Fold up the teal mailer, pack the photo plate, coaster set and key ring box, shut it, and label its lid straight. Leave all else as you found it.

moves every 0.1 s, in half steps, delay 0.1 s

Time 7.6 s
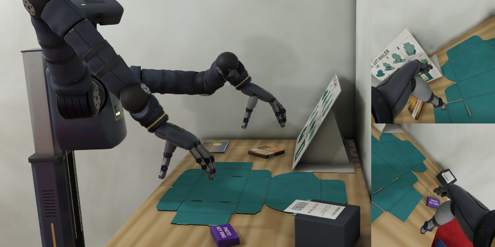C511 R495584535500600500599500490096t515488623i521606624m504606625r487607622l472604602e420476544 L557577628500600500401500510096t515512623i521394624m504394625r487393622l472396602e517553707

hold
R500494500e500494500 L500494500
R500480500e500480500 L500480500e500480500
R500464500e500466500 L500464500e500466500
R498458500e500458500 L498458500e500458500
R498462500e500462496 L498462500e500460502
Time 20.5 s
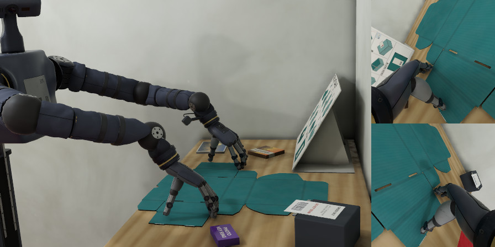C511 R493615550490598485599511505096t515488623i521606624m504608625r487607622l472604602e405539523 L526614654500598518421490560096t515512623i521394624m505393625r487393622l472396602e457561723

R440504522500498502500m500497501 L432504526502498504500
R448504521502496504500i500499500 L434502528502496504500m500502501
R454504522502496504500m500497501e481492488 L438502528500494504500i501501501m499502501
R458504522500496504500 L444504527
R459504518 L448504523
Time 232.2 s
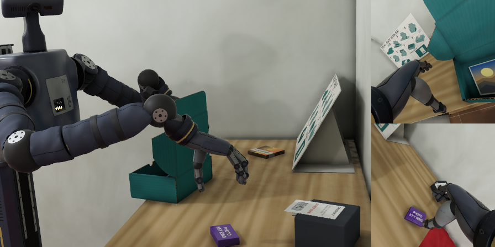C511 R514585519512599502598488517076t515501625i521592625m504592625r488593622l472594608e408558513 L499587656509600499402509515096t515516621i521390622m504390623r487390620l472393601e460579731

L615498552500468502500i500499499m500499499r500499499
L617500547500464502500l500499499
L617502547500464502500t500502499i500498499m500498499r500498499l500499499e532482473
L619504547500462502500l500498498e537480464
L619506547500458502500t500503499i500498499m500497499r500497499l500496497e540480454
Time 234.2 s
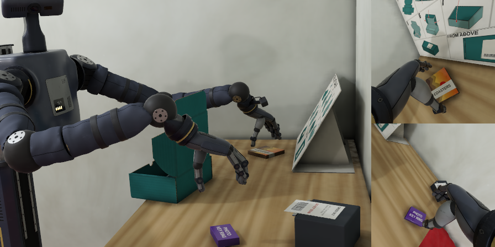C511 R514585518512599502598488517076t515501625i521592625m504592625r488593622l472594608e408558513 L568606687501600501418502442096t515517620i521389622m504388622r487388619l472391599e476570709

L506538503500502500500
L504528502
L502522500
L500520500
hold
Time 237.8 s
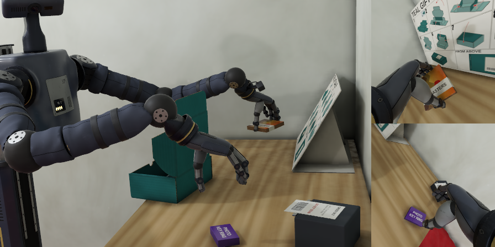C511 R515585518512599502598488517076t515501625i521592625m504592625r488593622l472594608e408558513 L570591688510599506418512444090t516508624i521403625m504404625r488405621l472408608e477566712

R409500538498478502500t500502500m500497500r500497500l500497501
R388498546498472502500t500502500i500498500m500499500r500497500l500497501
R384498549500470504500t500509500i500494500m500497500r500495500l500496501
R388500550501472506500t500504500i500496500m500495500
R390502552499472506500t500503500i500495500r500495500l500495500e414470478 L500500500502500500500
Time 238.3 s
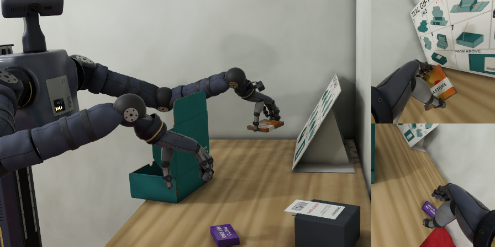C511 R492585528510599503593489535066t515507625i521587625m504589625r488587621l472589609e390558506 L569591687510599506418512444090t516508624i521403625m504404625r488405621l472408608e477566711

R393502554498468504500t500502500m500495500
R399502561496466502500t500504500m501500500r500495500l500495500 Lt498467501i499519501r500506501
R421506584492462497500t500502500i500497500m500497500r500497500l500498500
R441510606487456493500t500504500i500495500m500495500r500495500l500496500
R453512617487454489500t500504500i500495500r500495500l500496500 L502500502
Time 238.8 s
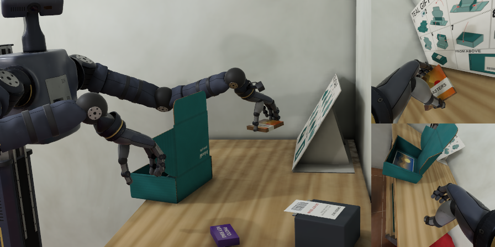C511 R466585545509600500578493562055t515512625i521581625m504584625r488581621l473582609e371551502 L569590687510599507418512444090t515508624i521403625m504404626r487405622l472408608e477566711

R456510616487456489500t500504500i500495500m500495500r500495500l500496500
R466510608487462491500t500504500i500495500m500495500r500496500l500496500
R479512596489470493500t500504500i500495500m500495500r500496500l500496500
R502516582496482496500t500504500m500495500
R523518570i500499500m500499500r500497500l500497500 Lt500467502r500505500
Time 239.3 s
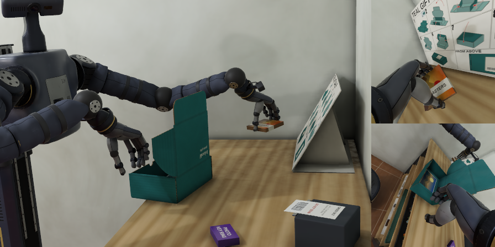C511 R456589574519598493550497587041t515518625i521573625m504575625r488574622l472576609e379559504 L569590688510599507418512444090t514508623i521404625m504404626r487405622l472408608e477566711

R532518563t500510498i500495499m500497499
R527518558t500502500i500499500m500499500
R515510537t501509498i500496499m500497499
Rt500498501i500501501m500499501
hold
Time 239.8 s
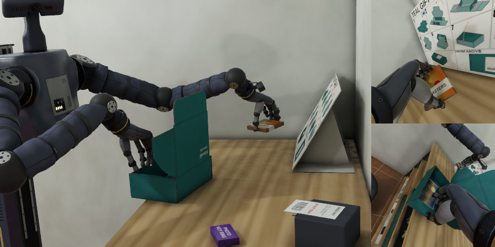C511 R462593590519598493547497588029t515526624i521569625m504571625r488571622l472573609e396569512 L570591688510599507418512444090t515508623i521404625m504404626r487405621l472408608e477566711

hold
R500516500t500499500m500499500r500499500l500499500
R500534502t500502500i500498500r500498500l500498500 L500500500
R500540504t500502500m500498500
R500540502500500498500r500498500l500498500
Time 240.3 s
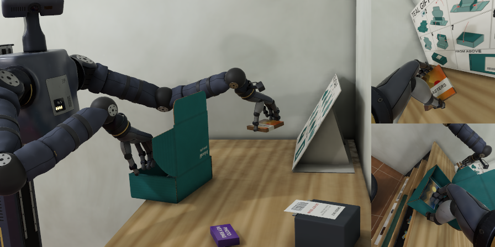C511 R462597590519598493547497588030t515524625i521570626m504570626r488570621l472572609e395571513 L570591688510599507418512444090t515508623i521404625m504404626r487405621l472408608e477566711

R500538502t500501500i500499500m500498500
R498536502
R498522502
R500508500
hold
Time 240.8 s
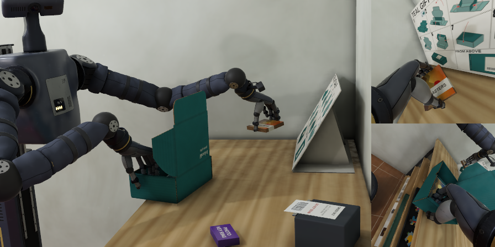C511 R462606591520598493547496588027t515526625i521568626m504567626r488568621l472570609e392575514 L570591687510599507418512444090t515508623i521404625m504404626r487405621l472408608e477566711

Rt500505500i500494500m500495500r500496500l500496500
Rm500494500r500495500l500495500
Rt500505500i500493500m500494500r500495500l500494500
Rt500505500i500493500m500494500r500495500l500494500
Rt500505500i500493500m500494500r500495500l500494500 Lt501467502
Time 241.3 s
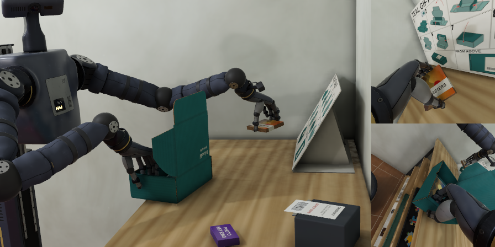C511 R462606591520598493547496588016t515531625i521562626m504562626r488563621l472565609e391575514 L570591687510599507418512444090t515508623i521404625m504404626r487405621l472408608e477566711

Rt500505500i500493500m500494500r500495500l500494500
Rt500505499i500499499m500494499r500495500l500494500
Rt500507498i500495498m500498499r500491500l501493500
Rt501517493i499490495m500496497
Rt503527488i499485494m501494496r500496498l501498499
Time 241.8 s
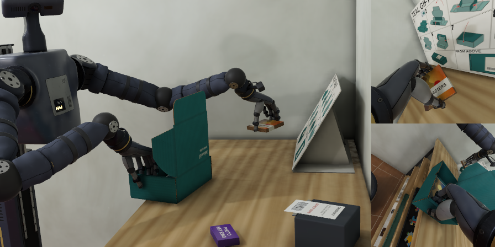C511 R462606591520598493547496588006t515534625i521556626m504556626r488555622l472556610e391575514 L570591688510599507418512444090t515508623i521404625m504404626r487405621l472408608e477566711

Rt503529487i499485494r501494497l501498499
R508498495500498500500m500494497r501495498l500498499
R517496490500496500500i498484493m500494497r501496498l500499500
R525496488500494500500
R529498487500494500500
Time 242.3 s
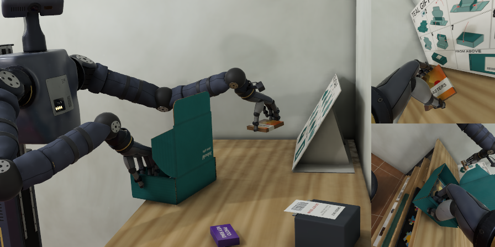C511 R464606590520598493546497589004t516536624i521555626m504555625r487553622l472553609e392574514 L569591687510599507418512444090t515508623i521404625m504404626r487405621l472408608e477566711

R531498485500494500500
R533498485500492498500
R535498483500492498500
R537498483500492500500
R539500482500492500500
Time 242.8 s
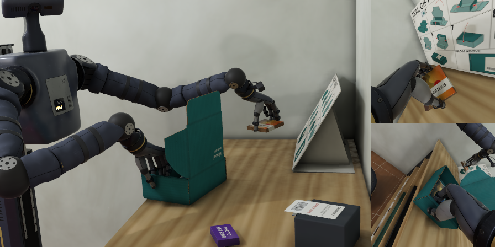C511 R473606586521598495539497592004t516536624i519555626m504555625r488553622l472553609e397573515 L570591687510599507418512444090t515508623i521404625m504404626r487405621l472408608e477566711

R537500483500492500500
R537498483500492498500t501527488l500499500
R535498485500492498500
R533498485500492500500
R529500485500494500500 Lt499468502i500519501
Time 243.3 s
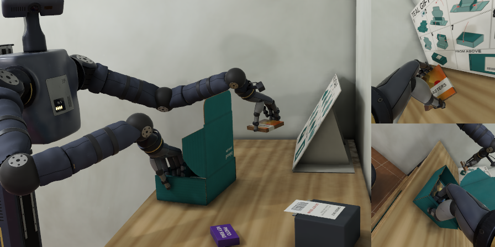C511 R483606581521598497532496595004t516536624i519555626m504555625r488553621l472552609e403572517 L570591687510599507418512444090t515508623i521404625m504404626r487405621l472408608e477566711

R525498488500494498500m500495498l501498499
R519498490500494500500t500520492i501487495m500496498r500498499l501499500
R512500495t500507498i500496499m500499500r500499500l500499500
Rt500499500i499501500m500501500r500501500l500501500
Rt500498500i499502500m500502500r500502500l500502500
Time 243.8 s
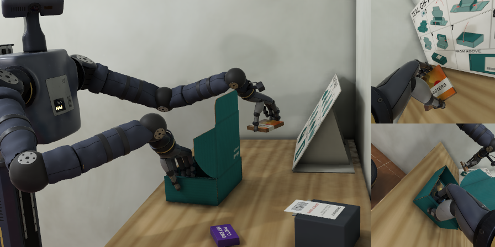C511 R489606579521598498526496596005t516536624i521556626m504555625r487553622l472552609e407572519 L570591687510599507418512444090t515509623i521404625m504404626r487405621l472408608e477566711

R498498500t500497500i499503500m500503500r500504500l500504500
Rt500497500i500504500m500504500r500505500l500506500
Rt499491500i500511499m500511500r501509499l500516500
Rt499493500i501509499r500509500
Ri501506500r500509500l500510500
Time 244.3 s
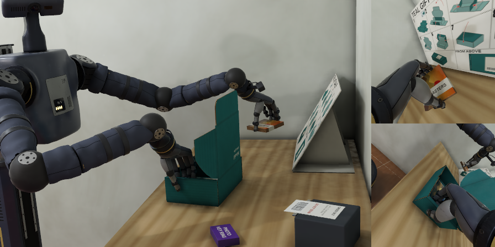C511 R489605579521598498526496596017t516530624i519562626m504561625r488560621l472561609e407572519 L570591687510599507418512444090t515509623i521404625m504404626r487405621l472408608e477566711

Ri501502500
Ri501500500
hold
hold
R500472500t500499500i500501500m500501500r500501500l500501500e505484493 L461498467498526504500
R500446500t500498500i500502500m500503500r500502500l500502500e511472491 L420498433497550508500e471524551
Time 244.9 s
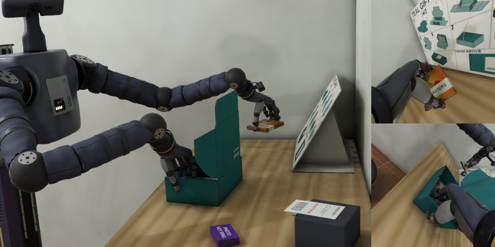C511 R489606579521598498526496596028t515525624i521568625m504568625r488569621l472570609e407572519 L570591687510599507418512444090t515509623i521404625m504404626r487405621l472408608e477566711

R498434500l500502500 L402496421497560510500
R495438494500502500500t500496500i500504500m500504500r500504500l500504500 L402496421497562510500
R486454461500508500500l500504500 L403498425497558510500
R475472424500512500500t500496500i500504500m500503500r500504500l500504500 L403498429497552510500
R469482406500514500500t500496500i500504500m500504500r500504500l500504500 L400496437499544506500
